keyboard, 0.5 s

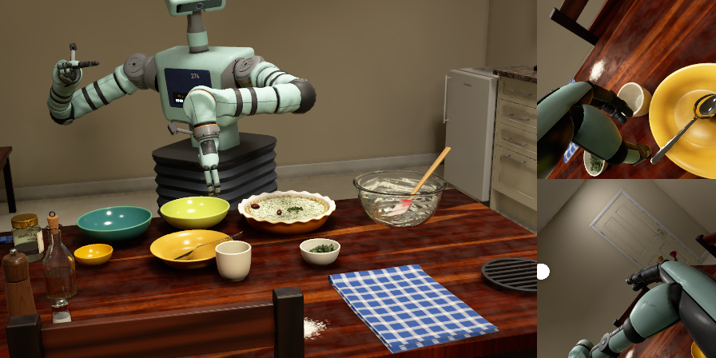R -522 182 1824, 85 -17 -50, -51 -1 -86, 81, tips 13 -10 103, 18 89 104, 3 90 105. L -153 451 1516, 3 97 26, -26 -24 94, 40, tips 13 -13 105, 18 -65 105, 4 -66 106. Camera 1405, -1 28 96, 100 3 0

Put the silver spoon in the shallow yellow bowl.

L> r4
